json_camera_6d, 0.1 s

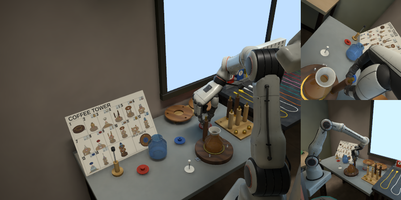R 275 99 1299, 7 86 50, -95 22 -24, 6, tips 16 47 177, 27 85 179, 9 63 98, -14 58 88, -31 57 79. Base. Camera 935, -7 -85 -52
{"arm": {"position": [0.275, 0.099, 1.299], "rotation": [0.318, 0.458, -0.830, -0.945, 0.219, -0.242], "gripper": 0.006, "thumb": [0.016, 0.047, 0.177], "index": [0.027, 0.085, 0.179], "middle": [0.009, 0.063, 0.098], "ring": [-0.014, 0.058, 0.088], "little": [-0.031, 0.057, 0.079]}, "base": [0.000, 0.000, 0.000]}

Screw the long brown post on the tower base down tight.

{"arm": {"position": [0.276, 0.099, 1.299], "rotation": [0.318, 0.459, -0.830, -0.945, 0.220, -0.241], "gripper": 0.000, "thumb": [0.027, 0.064, 0.172], "index": [0.025, 0.069, 0.174], "middle": [0.009, 0.063, 0.097], "ring": [-0.014, 0.058, 0.089], "little": [-0.031, 0.057, 0.079]}, "base": [0.000, 0.000, 0.000]}
